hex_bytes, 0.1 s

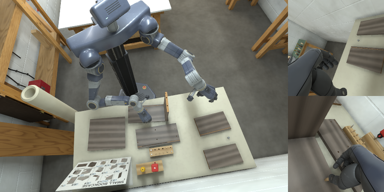R -63 1191 316, 4 100 1, 63 -2 -78, 6, tips 15 32 125, 15 63 125, 6 43 74, -10 40 66, -21 39 60. L 317 914 371, 8 98 16, -89 0 45, 62, tips 15 -8 124, 21 -85 126, 4 -85 125, -12 -86 121, -27 -88 109. Base. Camera 2031, -7 91 40, 100 8 0

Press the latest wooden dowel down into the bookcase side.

7FD801810800800800F02800800800800800800800800800800800800800800800800800800800800800599800800800800800800800800800800800800800800800800800800
